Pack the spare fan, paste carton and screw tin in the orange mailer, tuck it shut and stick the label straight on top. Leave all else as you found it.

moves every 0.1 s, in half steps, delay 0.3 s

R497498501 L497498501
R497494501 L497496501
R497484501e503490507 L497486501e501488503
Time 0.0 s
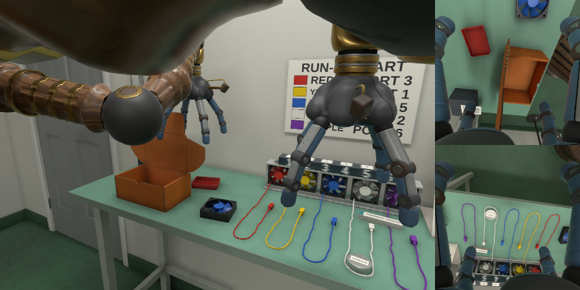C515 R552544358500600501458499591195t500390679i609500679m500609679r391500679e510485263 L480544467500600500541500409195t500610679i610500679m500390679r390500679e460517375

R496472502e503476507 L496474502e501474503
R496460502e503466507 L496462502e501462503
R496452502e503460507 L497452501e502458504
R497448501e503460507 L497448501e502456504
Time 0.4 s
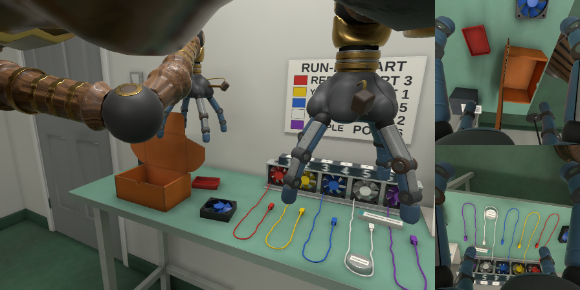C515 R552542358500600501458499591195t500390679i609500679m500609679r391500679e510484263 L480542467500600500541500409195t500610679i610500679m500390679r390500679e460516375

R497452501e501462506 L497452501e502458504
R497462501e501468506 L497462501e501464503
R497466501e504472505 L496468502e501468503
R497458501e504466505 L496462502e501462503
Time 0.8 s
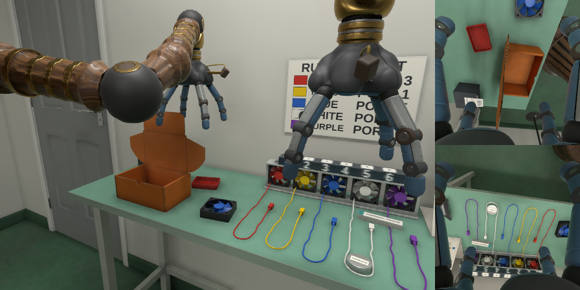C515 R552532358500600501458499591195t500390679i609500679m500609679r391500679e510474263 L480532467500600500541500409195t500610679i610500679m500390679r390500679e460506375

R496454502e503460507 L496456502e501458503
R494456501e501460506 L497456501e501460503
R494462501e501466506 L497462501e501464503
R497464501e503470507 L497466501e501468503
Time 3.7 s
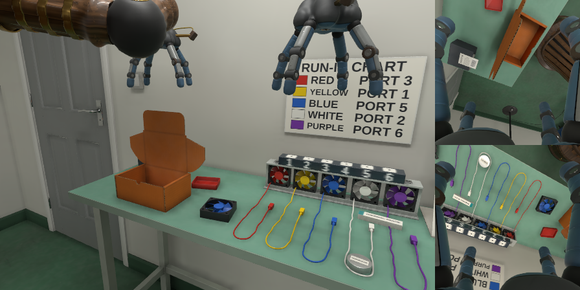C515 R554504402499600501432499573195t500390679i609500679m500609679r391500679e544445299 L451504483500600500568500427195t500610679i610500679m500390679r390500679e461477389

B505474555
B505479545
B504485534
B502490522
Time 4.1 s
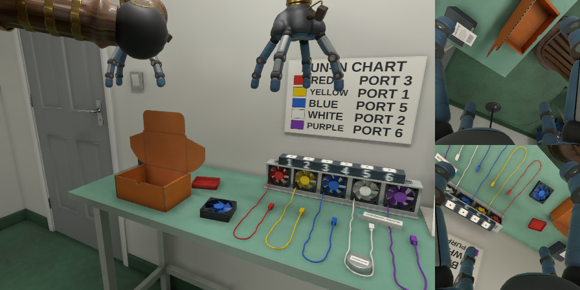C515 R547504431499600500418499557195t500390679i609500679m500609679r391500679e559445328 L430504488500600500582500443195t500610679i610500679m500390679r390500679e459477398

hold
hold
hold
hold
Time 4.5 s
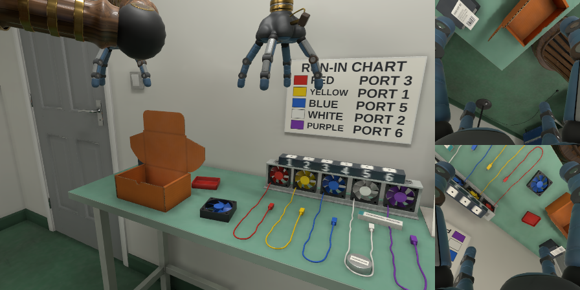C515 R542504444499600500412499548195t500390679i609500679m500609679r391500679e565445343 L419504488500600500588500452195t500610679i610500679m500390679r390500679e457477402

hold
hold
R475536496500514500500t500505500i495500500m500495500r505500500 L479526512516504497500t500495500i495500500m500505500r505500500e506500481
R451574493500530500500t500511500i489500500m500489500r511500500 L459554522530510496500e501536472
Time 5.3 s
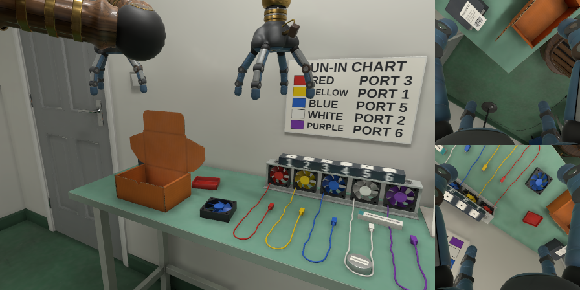C515 R538510444499600500416499554192t500394679i606500679m500606679r394500679e565449344 L415508490502600507587502450193t500607679i606500679m500394679r394500679e458479399

R447586493502534499500t500506500i489500500m500489500r511500500 L452564527537510496500t500497500i496500500m500504500r504500500
R445588494500534500500t500507500i489500500m500489500r511500500e490552520 L452564527537512496500t500497500i496500500m500504500r504500500
R445586494500534500500t500508500i489500500m500489500r511500500e488550521 L450562528537512496500t500497500i496500500m500504500r504500500
R445586494500534500500t500508500i489500500m500489500r511500500e486558520 L452560527536512494500t500497500i496500500m500504500r504500500
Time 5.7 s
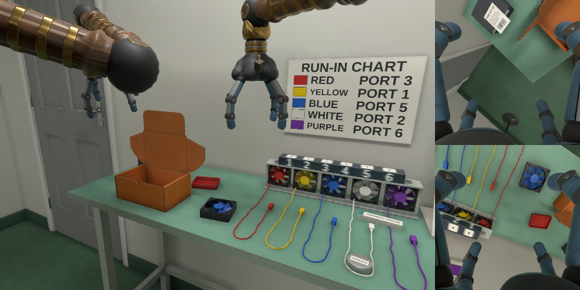C515 R525532443500600500436500577162t500407679i589500679m500589679r411500679e564459347 L405524499507593536582515445182t500601679i600500679m500400679r400500679e454497394

R445586494500534500500t500509500i496500500m500496500r504500500e484560520 L458544525533518491500t500497500i496500500m500504500r504500500
R445586494502534499500t500509500i496500500m500496500r504500500e483558518 L464528523528524490500t500497500i496500500m500504500r504500500
R447586493502534499500t500509500 L467514522525528492500t500497500i496500500m500504500r504500500
R449580494500530500500t500500499i493500499m500493499r507500499 L473502520520530491500t500496500i496500500m500504500r504500500
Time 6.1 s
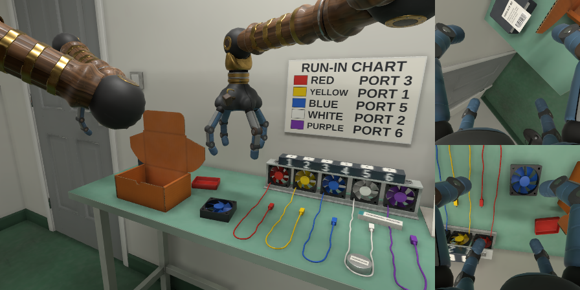C515 R515549442500600500456500590141t500416679i577500679m500577679r423500679e562471351 L396536505513582556579526444173t500598679i595500679m500405679r405500679e447514388

R467548496500518500500t500512499i477500497m500477497r523500497 L477496519518532490500t500496500i496500500m500504500r504500500
R489514498t500503500i501500500m500501500r499500500 L481492517515534488500t500496500i496500500m500504500r504500500
Ri507500501m500507501r493500501 L482488517513536489500t500497500i496500500m500504500r504500500
L484486516514534491500t500497500i496500500m500504500r504500500
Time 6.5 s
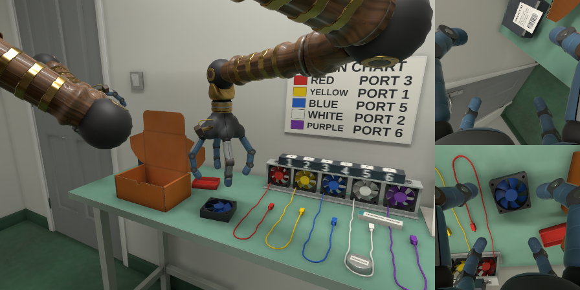C515 R503569441500600500481500598125t500427679i572500679m500572679r428500679e558484355 L390541511529569567569533436164t500593679i591500679m500409679r410500679e438525395

Ri504500500 L486486515512530492500t500496500i496500500m500504500r505500500
L487486513508528493500t500496500i496500500m500504500r505500500
L489486512508524493500t500496500i495500500m500504500r505500500e427544534
L491488510506520494500t500497500i495500500m500505500r505500500e397584501
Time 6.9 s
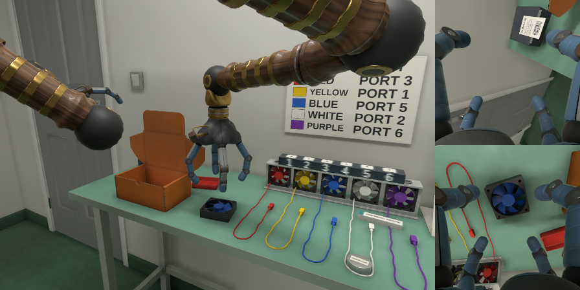C515 R501573440500600500486500599120t500430679i569500679m500569679r431500679e557486355 L387538515553558562552537423154t500588679i585500679m500415679r415500679e427529410

L492494503504518494500t500497500i495500500m500505500r505500500e396580491
L492494503506518494500t500496500i495500500m500505500r505500500e412556496
L495494504508518493500t500496500i495500500m500505500r505500500e422544501
L495494504508520493500t500496500i495500500m500505500r505500500e413540505
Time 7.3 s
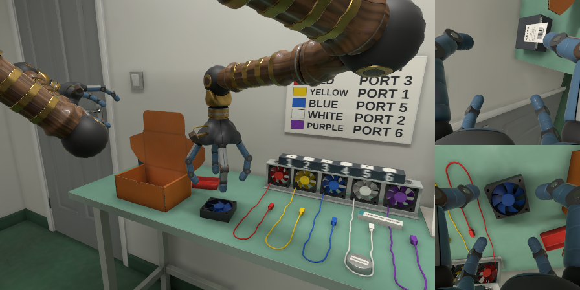C515 R501573441500600500486500599121t500430679i570500679m500570679r430500679e557486355 L386535518565553554538539416144t500583679i580500679m500420679r421500679e412539417

L493492504508524493500t500496500i495500500m500505500r505500500e404536510
L491492505510528492500t500496500i495500500m500505500r505500500e403526512
L490496501510528492500t500496500i495500500m500505500r505500500e409520512
L491498499509528495500t500495500i495500500m500505500r505500500e417514511
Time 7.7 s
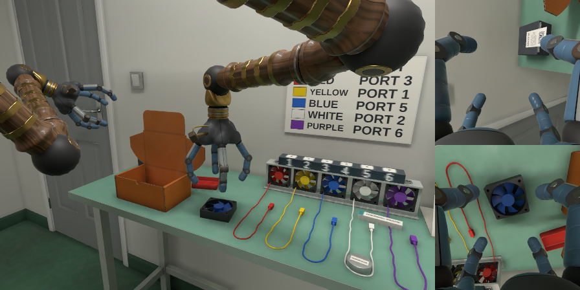C515 R500573440500600500486500599121t500430679i570500679m500570679r430500679e557486355 L385534519573549548529541413135t500579679i575500679m500425679r426500679e393549417

L494500496509526495500t500495500i495500500m500505500r505500500e424510511
L496504493509526497500t500495500i495500500m500505500r505500500e427508508
L496508489508526497500t500495500i495500500m500505500r505500500e430506507
L496512482506526500500t500495500i495500500m500505500r505500500e433504502
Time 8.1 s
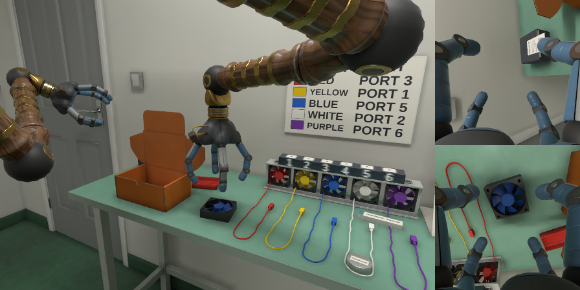C515 R500573441500600500486500599121t500430679i570500679m500570679r430500679e557485355 L384533519583544534512545412124t500574679i569500679m500431679r432500679e373554420

L497520478507526502500t500495500i495500500m500505500r505500500e435504495
L497522473507526502500t500495500i495500500m500505500r505500500e437504494
L498526469508526504500t500495500i495500500m500505500r505500500e440504491
L499528466508526504500t500495500i495500500m500505500r505500500e442502490
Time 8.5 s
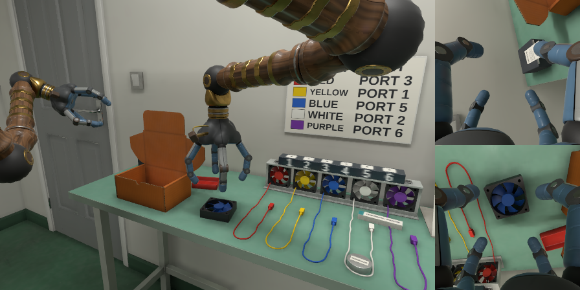C515 R501573441500600500486500599121t500430679i570500679m500570679r430500679e557485355 L384535517589542518494550414111t500567679i563500679m500437679r438500679e357555421

L501528466508526504500t500495500i495500500m500505500r505500500e442498492
L500530464506528506500t500494500i495500500m500506500r505500500e444494496
L498532465506530506500t500494500i495500500m500506500r505500500e442492499
L500534462508530506500t500494500i495500500m500506500r505500500e441490499
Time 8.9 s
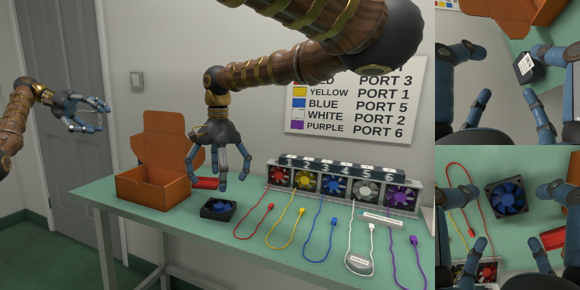C515 R500573441500600500486500599121t500430679i570500679m500570679r430500679e557486355 L383541510590544501474555421097t500560679i557500679m500443679r444500679e344556419

L500536458509532508500t500494500i495500500m500506500r505500500e439486500
R499498498 L500538456509534508500t500494500i495500500m500506500r505500500e440482504
L500538456509536508500t500494500i495500500m500506500r505500500e444480509
L502538455509536508500t500494500i495500500m500506500r505500500e449478511
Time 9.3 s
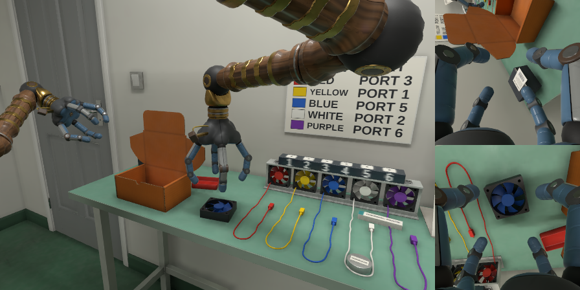C515 R500573441500600500486500599121t500430679i570500679m500570679r430500679e557486355 L384549502586548484455558432083t500553679i550500679m500450679r450500679e331555417

L503536459507534508500t500494500i495500500m500506500r505500500e453476512
L502522474504520507500t500494500i495500500m500506500r505500500e472482512
Lt500494500i495500500m500506500r505500500
Lt500494500i495500500m500506500r505500500
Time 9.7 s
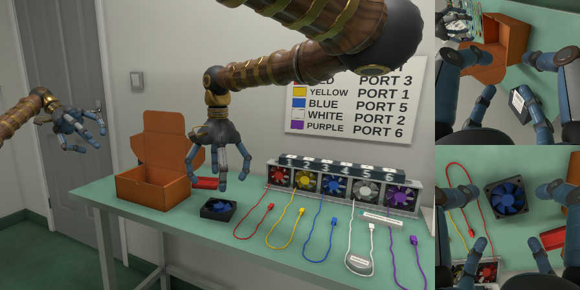C515 R500573441500600500486500599121t500430679i570500679m500570679r430500679e557486355 L383558491577554466436559450068t500545679i544500679m500457679r457500679e319552416

L501496497500502500500t500494500i494500500m500506500r505500500
Lt500494500i494500500m500506500r506500500
Lt500494500i494500500m500506500r506500500
Lt500494500i494500500m500506500r506500500
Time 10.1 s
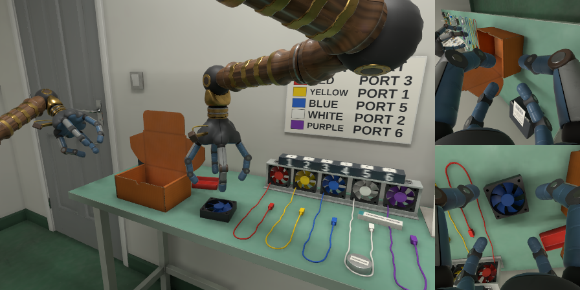C515 R500573441500600500486500599121t500430679i570500679m500570679r430500679e557485355 L383561488572557461431558457054t500538679i539500679m500464679r462500679e315550417

L501498496t500494500i494500500m500506500r506500500
R501498496 Lt500494500i494500500m500506500r506500500
L501496496t500494500i494500500m500506500r506500500
Lt500494499i494500499m500507499r506500499
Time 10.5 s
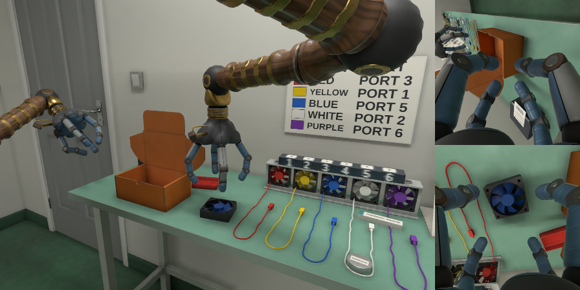C515 R500573441500600500486500599121t500430679i570500679m500570679r430500679e557485355 L383561488572557460430558458038t500529679i531500679m500472679r469500679e315550417

Lt500494499i494500499m500507499r506500499
Lt500495500i494500500m500506500r506500500
Lt500496500i495500500m500505500r505500500
Lt500496500i495500500m500506500r505500500
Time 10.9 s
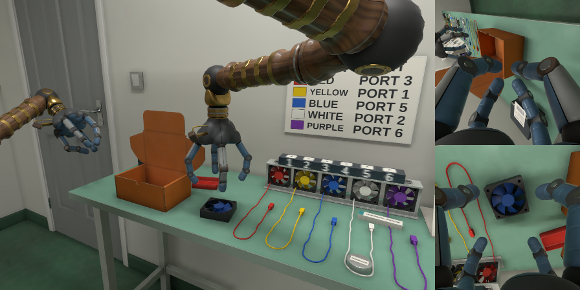C515 R500573440500600500486500599121t500430679i570500679m500570679r430500679e557485355 L383561488572557460430558458025t500522679i525500679m500478680r475500679e315550417

Lt500495500i494500500m500506499r506500500
Lt500496500i495500500m500506499r505500500
Lt500495500i494500500m500506500r506500500
Lt500495500i494500499m500505500r506500499
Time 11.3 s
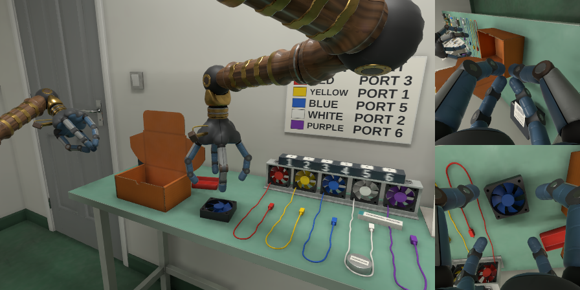C515 R500573440500600500486500599121t500430679i570500679m500570679r430500679e557485355 L383561488572557460430558458010t500515679i518500679m500486679r483500679e315550417

R499518498 Lt500495500i493500499r507500499
R499548498 Lt500497499i495500498m500505498r505500498
R501566497e489532504 Lt500494497i491500495m500509495r510500495
R501568497e487532505 Li490500495r510500495
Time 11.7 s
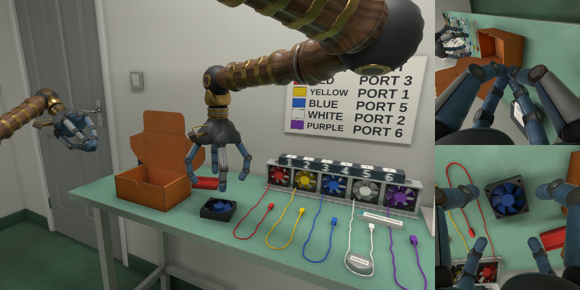C515 R500573440500600500486500599121t500430679i570500679m500570679r430500679e557485355 L383561488572557460430558458001t500511679i514500680m500490680r486500680e315550417

R501562497e488530502 L499498498t500494497
R499554496
R499542496
R499530496 Li491500495
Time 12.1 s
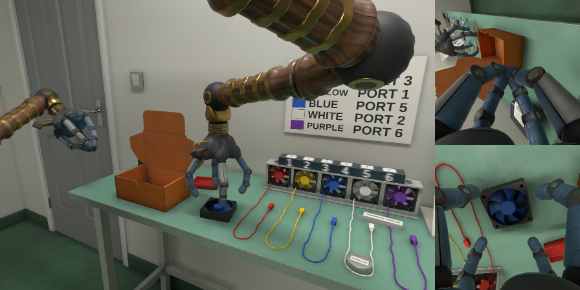C515 R501586441500600499485501599121t500430679i570500679m500570679r430500679e555492355 L383561488572557460430558458000t500509680i513500681m500491680r488500681e315550417

R501516497 Lt500495497r509501495
Li492501495m501508495
hold
Rt500503500i497500500m500497500r503500500 Li492501496m501507496
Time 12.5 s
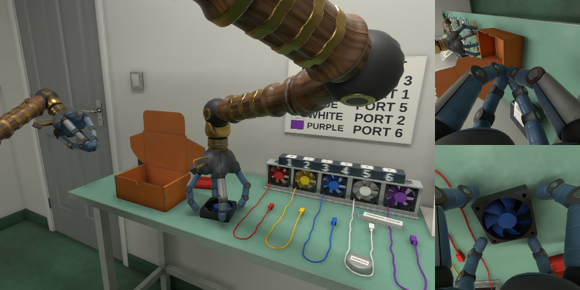C515 R500596440500600499486501599121t500430679i570500679m500570679r430500679e553497355 L383561488572557460430558458000t500509680i513500681m500491681r488500681e315550417

Rt500505500i495500500m500495500r505500500 Lr508500496
Rt500505500i495500500 Lt500495497m500507496
Rt500505500i495500500m500495500r505500500
Rt500505500i495500500m500495500r505500500 Li492501496
Rt500505500i495500500m500495500r505500500 Lr507500496
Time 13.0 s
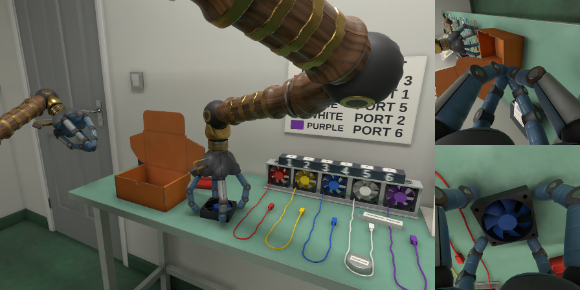C515 R500596440500600500486500599116t500432679i568500679m500568679r432500679e553497355 L383561488572557460430558458000t500510680i513500681m500491680r488500681e315550417

Rt500505500i495500500m500495500r505500500 Lt500496497
Rt500501500i495500500m500499500r501500500 Li493501496m501507496
R499500498t500504499i495500499m500494499r505500499
Rt500509498i488500497m500487497r513500497 Li493501496r507500496
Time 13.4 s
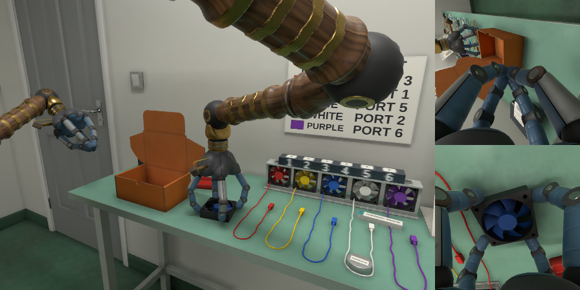C515 R500596440500600500486500599104t500439679i562500679m500563679r438500679e553497355 L383561488572557460430558458000t500510680i513500681m500491680r488500681e315550417

Rt500514497i482500496m500480496r520500496 Lm501506496
Ri482500496m500481496r519500496 Li493501496
R501498497
Ri482501496m499482496
Rr518499496
Lm500506496r506500496
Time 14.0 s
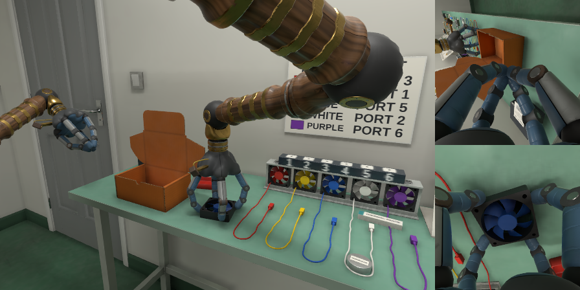C515 R500597441500600500486500599100t500441679i560499679m501560679r440500679e553498355 L383561488572557460430558458000t500510679i513501680m500491679r488500680e315550417

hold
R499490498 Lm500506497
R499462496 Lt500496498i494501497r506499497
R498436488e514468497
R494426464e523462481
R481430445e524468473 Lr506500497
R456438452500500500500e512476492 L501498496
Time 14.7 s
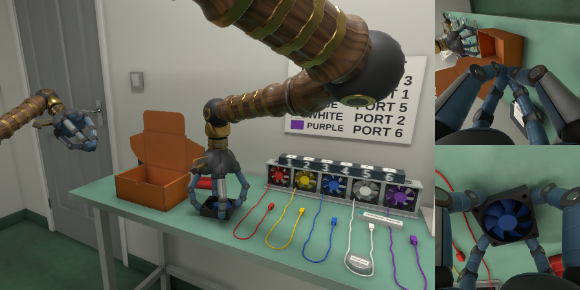C515 R500593440500600500486500599100t500441679i560500679m501560679r440500679e553496355 L383561488572557460430558458000t500510679i513501680m500491679r487500680e315550417

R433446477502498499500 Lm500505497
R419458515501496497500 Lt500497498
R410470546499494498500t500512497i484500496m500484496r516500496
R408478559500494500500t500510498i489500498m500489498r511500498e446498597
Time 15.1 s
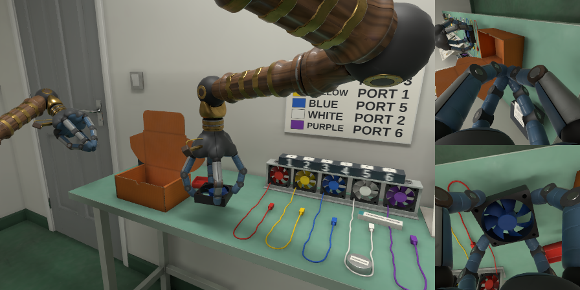C515 R495578432500600501486499599100t500441679i560500679m501560679r440500679e558489350 L383561488572557460430558458000t500510679i513501680m500491679r487500680e315550417

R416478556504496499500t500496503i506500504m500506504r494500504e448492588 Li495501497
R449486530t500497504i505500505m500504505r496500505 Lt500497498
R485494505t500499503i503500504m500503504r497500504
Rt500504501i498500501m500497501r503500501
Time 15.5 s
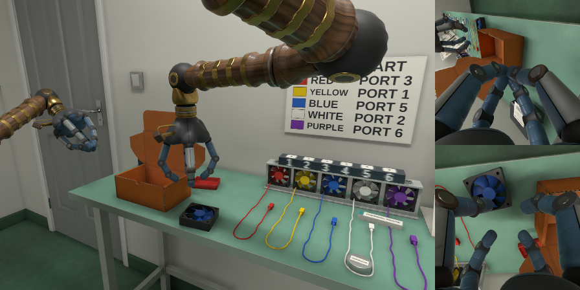C515 R479571438501600501482499598065t500456675i540500674m500541674r460500674e550488367 L383561488572557460430558458000t500510679i513501680m500491679r487500680e315550417

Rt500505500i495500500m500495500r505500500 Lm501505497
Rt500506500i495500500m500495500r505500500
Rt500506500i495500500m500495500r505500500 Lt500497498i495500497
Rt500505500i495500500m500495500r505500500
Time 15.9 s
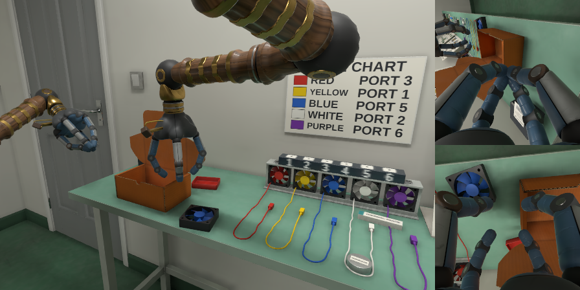C515 R470569444502600503481498598067t500456679i543500679m500543679r458500679e546487373 L383561488572557460430558458000t500511679i513501680m500491679r487500680e315550417

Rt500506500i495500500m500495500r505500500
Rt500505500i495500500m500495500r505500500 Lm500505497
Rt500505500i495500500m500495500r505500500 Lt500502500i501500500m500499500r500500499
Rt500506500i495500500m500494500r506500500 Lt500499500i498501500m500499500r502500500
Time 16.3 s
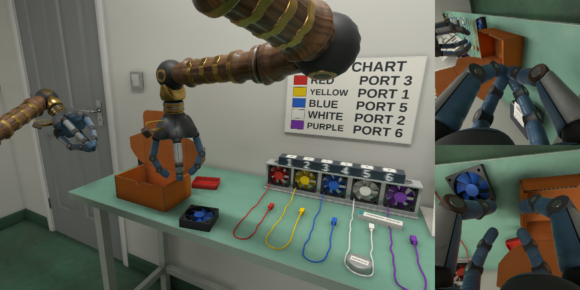C515 R470569444502600503481497598054t500463679i537500679m500537679r464500679e546487373 L383561488572557460430558458000t500511679i513501679m501491679r487500680e315550417

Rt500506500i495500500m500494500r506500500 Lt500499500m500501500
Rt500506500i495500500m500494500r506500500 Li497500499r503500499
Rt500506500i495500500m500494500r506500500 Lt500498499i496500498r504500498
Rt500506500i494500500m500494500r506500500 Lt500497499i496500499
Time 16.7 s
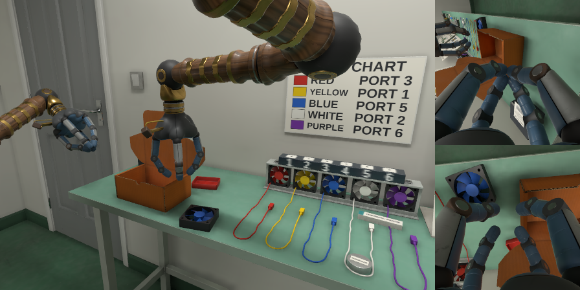C515 R470569444502600503481497598040t500470679i531500679m500531679r470500679e546487373 L383561488572557460430558458003t500512679i514501680m501490679r486500680e315550417

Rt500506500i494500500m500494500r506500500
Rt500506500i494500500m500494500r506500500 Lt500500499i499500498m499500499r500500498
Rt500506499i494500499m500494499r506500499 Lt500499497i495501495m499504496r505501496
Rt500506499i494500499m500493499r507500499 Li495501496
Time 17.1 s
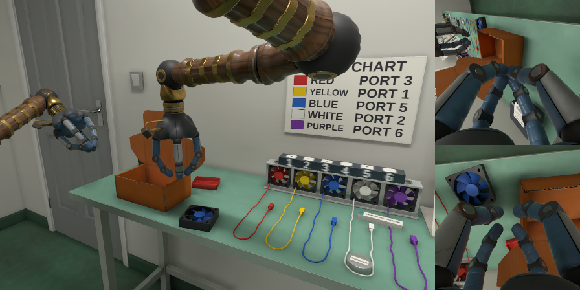C515 R470569444502600503481497598027t500477679i526500679m500524679r476500679e546487373 L383561488572557460430558458002t500512679i514501680m501490680r487500680e315550417

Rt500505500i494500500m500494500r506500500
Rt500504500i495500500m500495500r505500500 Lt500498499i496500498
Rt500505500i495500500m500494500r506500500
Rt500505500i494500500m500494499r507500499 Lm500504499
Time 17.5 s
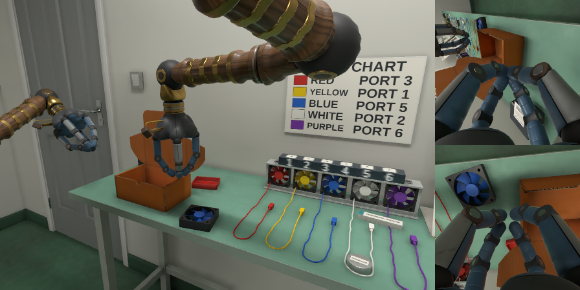C515 R470569444502600503481497598010t500486679i518500679m500516679r484500679e546487373 L383561488572557460430558458002t500512678i513502679m500491678r487501679e315550417

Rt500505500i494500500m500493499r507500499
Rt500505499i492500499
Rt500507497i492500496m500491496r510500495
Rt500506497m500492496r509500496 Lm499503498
